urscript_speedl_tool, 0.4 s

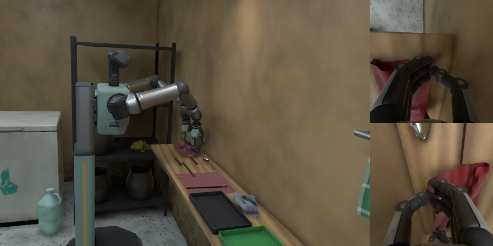R 129 645 2018, 13 99 4, -95 13 -27, 0, tips 0 -6 143, 23 3 144, 0 11 147, -23 4 145. L 73 662 2214, 19 98 5, 94 -20 26, 0, tips 0 7 143, 23 -7 145, 0 -10 146, -23 -7 146. Base. Camera 691, 1 23 97, 100 -6 0

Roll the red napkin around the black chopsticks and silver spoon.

speedl(in_tool([0.000, 0.000, 0.000, 0.00, 0.00, 0.00]), a=5) # right
rq_move(255) # right
set_thumb([0.000, 0.000, 0.000]) # right
set_index([0.000, 0.000, 0.000]) # right
set_middle([0.000, 0.000, 0.000]) # right
set_ring([0.000, 0.000, 0.000]) # right
speedl(in_tool([0.002, -0.008, -0.013, -0.02, 0.00, 0.00]), a=5) # left
rq_move(232) # left
set_thumb([0.000, 0.008, 0.001]) # left
set_index([0.000, -0.006, 0.000]) # left
set_middle([0.000, -0.006, 0.000]) # left
set_ring([0.000, -0.009, 0.000]) # left
set_base([0.000, 0.000, 0.000])
